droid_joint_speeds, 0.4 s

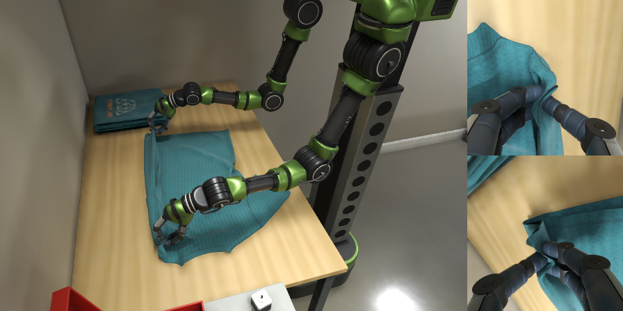R joints 4 9 96 -10 -37 -158, 689 -265 881, 50 4 -86, -83 32 -47, 0, tips 0 -6 144, 12 4 147, -12 4 145. L joints 9 15 84 24 -31 147, 729 297 861, 52 5 -86, 85 -16 50, 0, tips 0 3 144, 12 -10 146, -12 -10 146. Torso joints 609. Base. Camera 707 952 1716, -23 -73 -64, -96 29 1

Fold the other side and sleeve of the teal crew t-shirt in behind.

[0.00, -0.12, 0.04, -0.01, 0.08, 0.02, 1.00, 0.000, 0.000, 0.000, 0.000, 0.000, 0.000, 0.000, 0.000, 0.000, 0.00, -0.01, 0.00, -0.03, -0.01, 0.01, 1.00, 0.000, 0.000, 0.000, 0.000, 0.000, 0.000, 0.000, 0.000, 0.000, 0.000, 0.000, 0.000, 0.000]
